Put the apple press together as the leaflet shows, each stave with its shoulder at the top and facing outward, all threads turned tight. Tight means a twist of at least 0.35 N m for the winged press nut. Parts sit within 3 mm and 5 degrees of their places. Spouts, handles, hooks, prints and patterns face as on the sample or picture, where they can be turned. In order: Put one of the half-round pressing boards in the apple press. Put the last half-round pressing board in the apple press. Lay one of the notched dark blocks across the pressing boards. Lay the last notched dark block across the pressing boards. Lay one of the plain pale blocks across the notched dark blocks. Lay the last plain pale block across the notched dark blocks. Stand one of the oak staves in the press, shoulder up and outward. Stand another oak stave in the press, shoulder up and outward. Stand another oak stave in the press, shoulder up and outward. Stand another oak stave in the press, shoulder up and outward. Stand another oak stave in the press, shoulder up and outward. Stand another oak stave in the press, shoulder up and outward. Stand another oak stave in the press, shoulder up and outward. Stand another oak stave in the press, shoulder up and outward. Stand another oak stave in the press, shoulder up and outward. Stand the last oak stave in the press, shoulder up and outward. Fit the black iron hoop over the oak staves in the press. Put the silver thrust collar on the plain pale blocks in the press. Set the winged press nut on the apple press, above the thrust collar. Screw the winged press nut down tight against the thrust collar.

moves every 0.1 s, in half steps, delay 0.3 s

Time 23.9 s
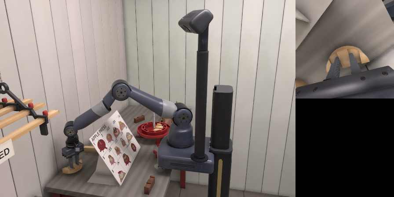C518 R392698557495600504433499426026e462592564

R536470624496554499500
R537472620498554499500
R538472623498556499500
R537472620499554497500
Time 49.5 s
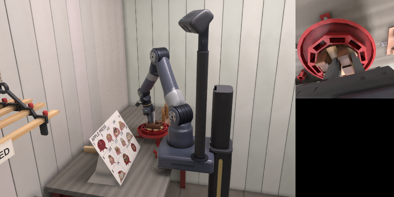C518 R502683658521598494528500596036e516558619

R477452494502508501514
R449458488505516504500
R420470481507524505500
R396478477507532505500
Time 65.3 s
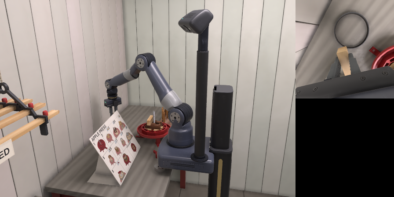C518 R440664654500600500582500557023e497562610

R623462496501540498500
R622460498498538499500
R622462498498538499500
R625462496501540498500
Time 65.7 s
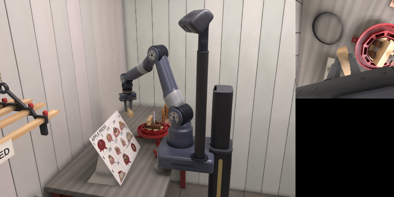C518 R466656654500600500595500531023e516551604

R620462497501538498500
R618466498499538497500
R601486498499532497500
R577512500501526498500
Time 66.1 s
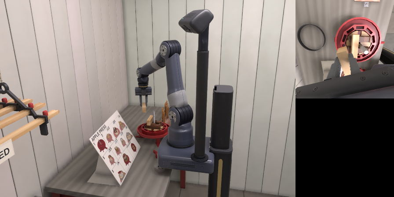C518 R492647654499600500600501501023e532545593

R544552503501516498500
R513586505
R496602505500502500500
R490596503
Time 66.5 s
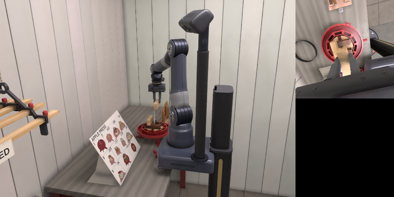C518 R514644653500600500597500477023e539543585

R493572502
R496546501
R497522501
R497510501
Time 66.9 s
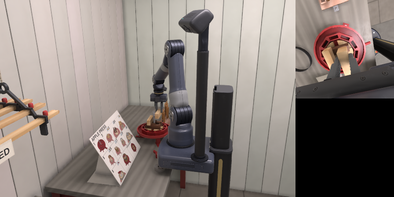C518 R515663654500600500596500474023e535546597

hold
hold
hold
hold
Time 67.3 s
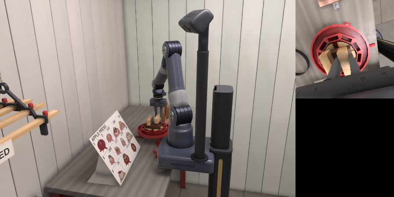C518 R514669654500600500597500474023e533547602

R501504498
R501508498498498499500
R499512497
R498512499
R500512500
R500510500
R500510500
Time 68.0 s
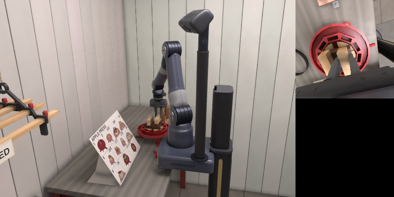C518 R514671654500600499597499475023e532548603

R501512498
R500502500
hold
hold
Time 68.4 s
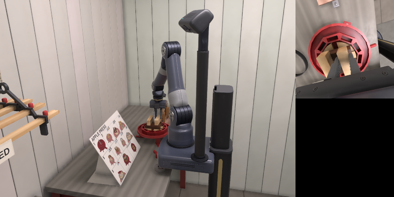C518 R514672654501600499597499475023e532548605

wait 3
R501498498
R501494498
hold
hold
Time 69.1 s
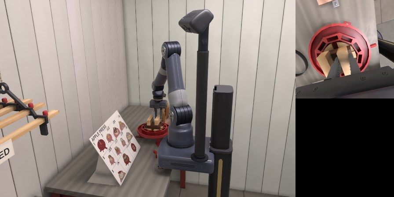C518 R514672654500600499597499475023e532548604

hold
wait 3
R498502499
hold
hold
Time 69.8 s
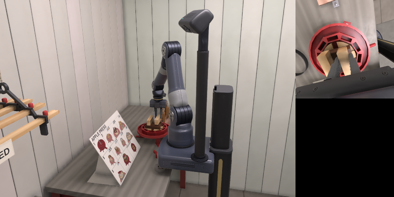C518 R514671654500600499597499475023e532548604

hold
R500502500
R499506502
R499508502
R500510500
R501510498
R501510498
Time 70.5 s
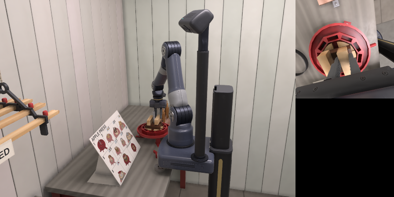C518 R514672654500600499597499475023e532548604

R500508500
hold
R500504500
hold
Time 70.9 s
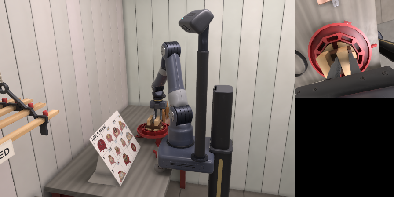C518 R514673654500600499597499475023e532548606

hold
R500502500
R500500500500500500513
hold
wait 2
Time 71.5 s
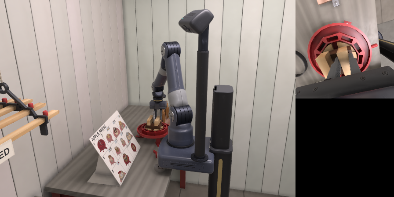C518 R514674654500600499597499475023e532549606

hold
R500496500
R500486500
R500462500
R501436498
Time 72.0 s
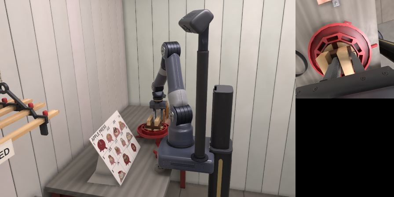C518 R514673654500600499597500475036e532548605

R501414498
R501408498
R500424500
R500454500
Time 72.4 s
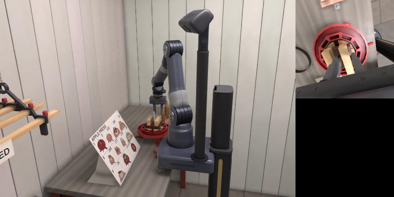C518 R514662654500600500597500475036e534546599

R500480500
R500492500
hold
hold
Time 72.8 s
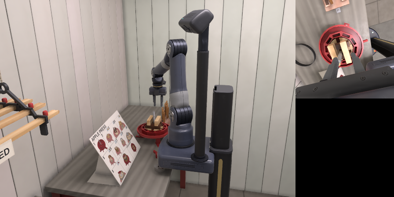C518 R514648654500600500597500475036e538544588

hold
B498498500
B493490500
B485479500
B478469500
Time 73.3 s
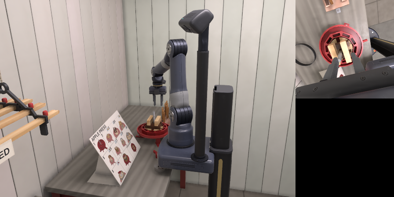C518 R514648654500600499597500475036e538544587

B471461500
B467455500
B464451500
B463449499
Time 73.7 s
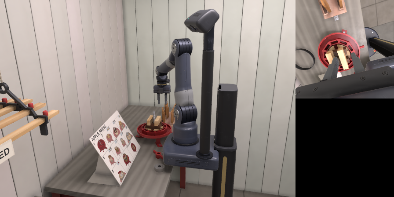C518 R524648662500600499597499475036e546544594

B464451499
B467455500
B471461500
B477468500
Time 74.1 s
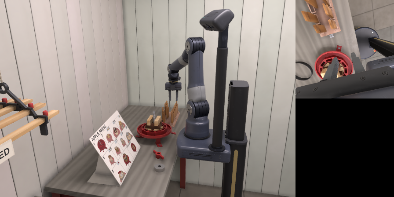C518 R545648680500600499597500475036e566544610

B484477500
B491488500
R497500497
hold
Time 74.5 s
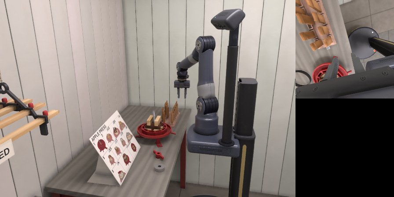C518 R561648691500600499597500475036e584544622

hold
hold
hold
hold
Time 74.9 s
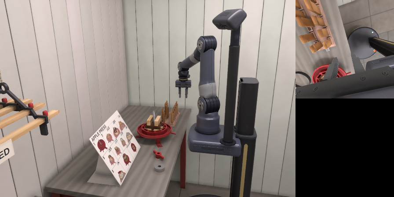C518 R562648692500600499597500475036e587544625

R488508504
R472518511500498500500
R449532522500496500500
R431544530502496501484
R419552536502496501500
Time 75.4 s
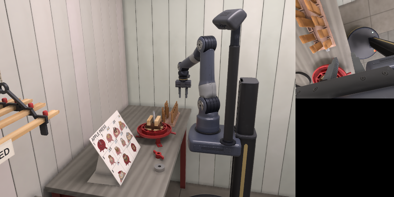C518 R562648693500600499597500475036e586544626

R416554538502494501500
R414556539500494500500
R419554536500494500500
R426552533501496503500
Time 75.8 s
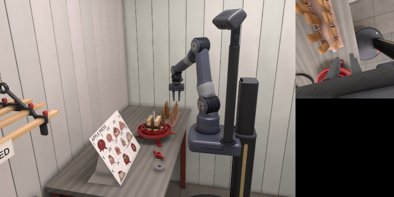C518 R548657699500600500597499477023e578547638

R444546524501496503500
R467534514
R485520505
R496508501
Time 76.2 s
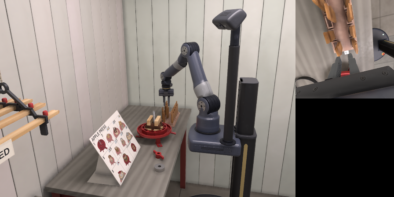C518 R531669707501600499598499481020e565555653

R499504497
R501502498
hold
hold
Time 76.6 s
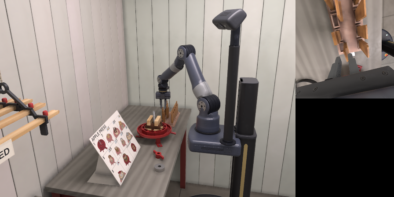C518 R526674710500600500598500482020e561559657

hold
hold
hold
R500498494
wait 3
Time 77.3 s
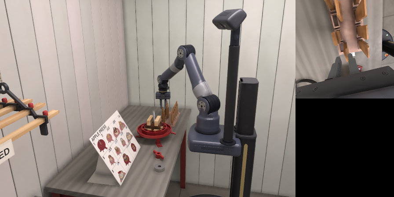C518 R526674710500600500598500482020e561559657

R501506496
R503516492
R503526492
R501530496
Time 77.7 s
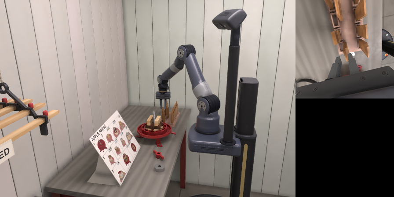C518 R526674709500600500598500482020e561559657

R501526498
R501520498
R501510496
hold
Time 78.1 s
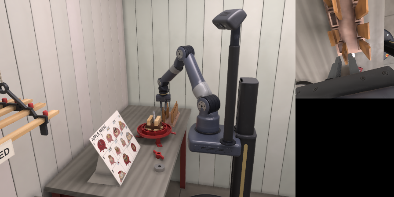C518 R526680709500600500598500482020e560560659

hold
R500500500502500501479
hold
hold
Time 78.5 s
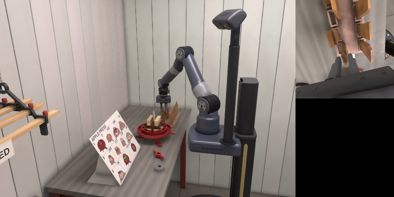C518 R527682708500600500598500482020e559561660

hold
hold
hold
hold
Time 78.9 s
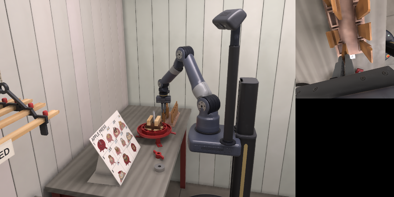C518 R527682709500600500598500482005e559561660

hold
R499490497
R499478496
R499460496500498500500
R498448493500494500500
R493448478500480500500
R487456461500464500500
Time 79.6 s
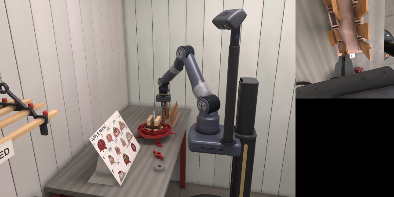C518 R526678708500600500598500483005e560560658

R482466444500446500500
R477472434500434500500
R475476427498428499500
R474478427499428497500
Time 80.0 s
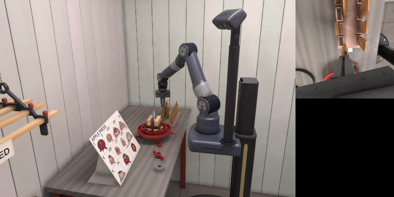C518 R524668703500600500600500502005e563555651

R474476427500428500500
R474476425500426500500
R475478427500428500500
R475478429498430499500
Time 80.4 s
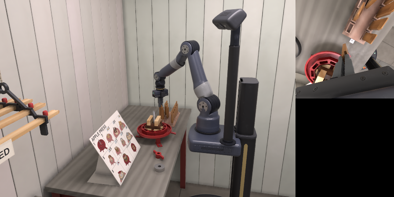C518 R519663688501600500584500554005e564551641

R478486437498438499500
R482496449500450500500
R488504468499470502500
R495506483500486500500
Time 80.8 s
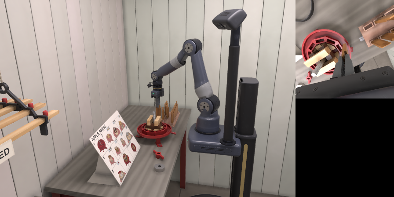C518 R514658673500600500545500589005e567548632

R498506493
R499504496500500500500
hold
hold
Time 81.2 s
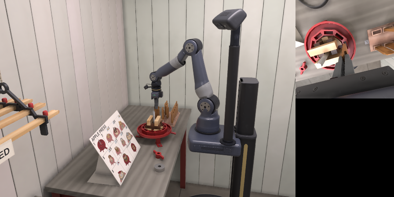C518 R512658667500600500526500596005e567547630

hold
R498502499
R497504503
R496506505
R497508503
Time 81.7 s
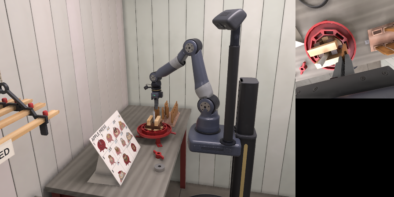C518 R512659667500600500527500596005e567547630

R497510501
R498512499
R501512498
R501512498
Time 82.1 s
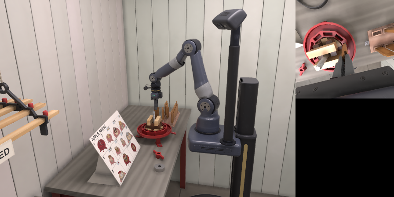C518 R511660668500600500527500596005e565548631

R501510498
R499510497
R499512497
R499512497
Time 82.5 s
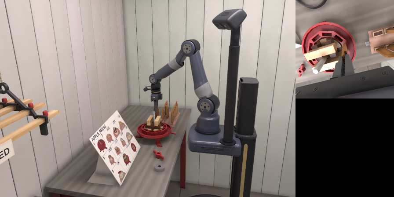C518 R511663668500600500527500596005e564549632

R501512498
R501512498
R499512497
R499510497
